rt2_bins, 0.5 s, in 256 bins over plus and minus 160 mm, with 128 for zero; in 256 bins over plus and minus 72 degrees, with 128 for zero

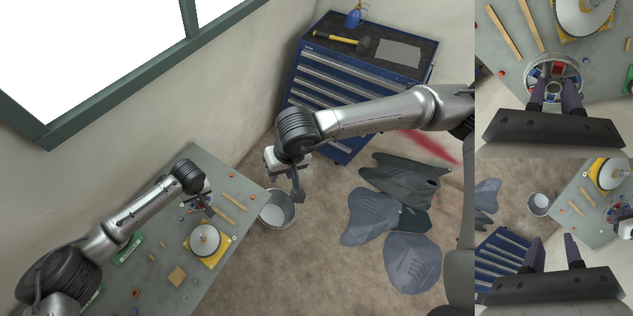R 400 -230 348, 0 1 -100, 16 99 1, 35. L 510 -5 146, 2 0 -100, -1 100 0, 29. Base. Head -24 59. Camera 222 -28 825, 47 -21 -85, -41 -91 0

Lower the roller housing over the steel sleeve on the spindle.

0 128 128 128 128 128 128 160 63 147 180 128 127 128 195 128 128 128 128 128
